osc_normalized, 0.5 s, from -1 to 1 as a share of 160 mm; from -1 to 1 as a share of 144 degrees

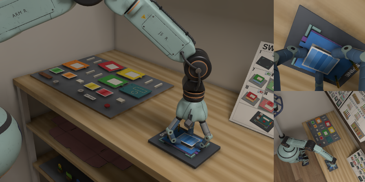R 407 -452 26, 0 -1 -100, 1 100 -1, 51, tips 0 -34 137, 29 17 136, -29 17 136. Base. Camera -264 -878 580, 64 62 -44, 70 -71 2

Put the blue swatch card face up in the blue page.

[0.000, 0.000, 0.000, 0.000, 0.000, 0.000, 0.16, 0.000, -0.031, 0.033, 0.045, 0.017, 0.035, -0.042, 0.021, 0.038, 0.000, 0.000, 0.000]
